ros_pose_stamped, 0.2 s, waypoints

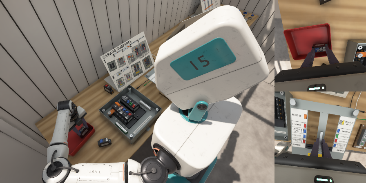R 342 -361 188, 0 0 -100, 0 -100 0, 12. L 530 298 71, 0 0 -100, 17 -99 0, 47. Base. Camera 20 335 946, 42 -43 -80, -73 -69 -1
right_pose: {position: {x: 0.3423, y: -0.3606, z: 0.1885}, orientation: {x: -1.000, y: 0.001, z: -0.001, w: 0.001}}
right_gripper: {position: 0.0117}
left_pose: {position: {x: 0.5300, y: 0.2980, z: 0.0706}, orientation: {x: -0.996, y: -0.084, z: 0.001, w: 0.001}}
left_gripper: {position: 0.0471}
base: {forward: 0.0000, left: 0.0000, turn_left: 0.000}

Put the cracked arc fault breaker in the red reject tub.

right_pose: {position: {x: 0.3418, y: -0.3602, z: 0.1923}, orientation: {x: -1.000, y: 0.002, z: -0.001, w: -0.001}}
right_gripper: {position: 0.0002}
left_pose: {position: {x: 0.5297, y: 0.2987, z: 0.0698}, orientation: {x: -0.996, y: -0.084, z: 0.000, w: 0.000}}
left_gripper: {position: 0.0371}
